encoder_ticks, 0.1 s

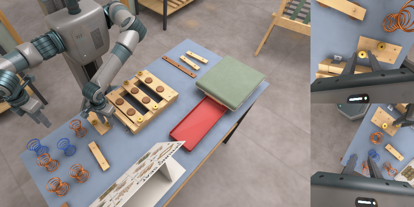R joints 124 77 -98 117 -71 109 -70, 437 -461 1051, 0 0 -100, 92 38 0, 41. L joints 110 -18 -113 71 119 -70 12, 540 -235 891, 0 0 -100, -92 -38 0, 41. Torso joints 611. Base. Camera 1087 -395 1771, -42 39 -82, 70 71 -2
3460,2923,934,3381,1235,3283,1253,41,3302,1845,757,2855,3405,1249,2184,41,611,0,0,2048

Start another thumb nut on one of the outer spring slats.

3459,2924,934,3382,1235,3283,1253,41,3285,1846,761,2856,3385,1248,2191,41,611,0,0,2048
